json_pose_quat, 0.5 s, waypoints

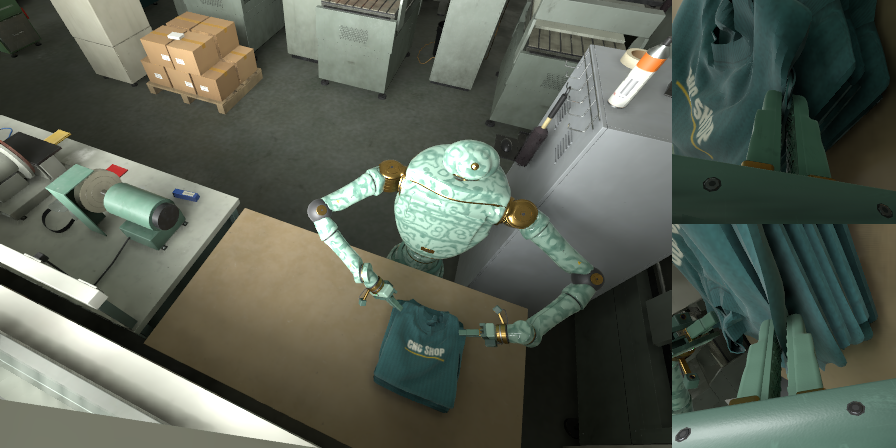R 440 -47 81, 14 81 -57, -24 -53 -81, 7. L 445 208 81, 14 -81 -57, -23 53 -82, 6. Base. Camera 969 -126 1283, -55 -20 -81, -38 93 2
{"right": {"position": [0.440, -0.047, 0.081], "rotation": [0.465, -0.874, 0.140, -0.003], "gripper": 0.007}, "left": {"position": [0.445, 0.208, 0.081], "rotation": [0.009, -0.138, 0.874, -0.465], "gripper": 0.006}, "base": [0.000, 0.000, 0.000]}

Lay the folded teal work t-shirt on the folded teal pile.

{"right": {"position": [0.442, -0.043, 0.087], "rotation": [0.464, -0.875, 0.139, -0.003], "gripper": 0.029}, "left": {"position": [0.447, 0.205, 0.087], "gripper": 0.028}}
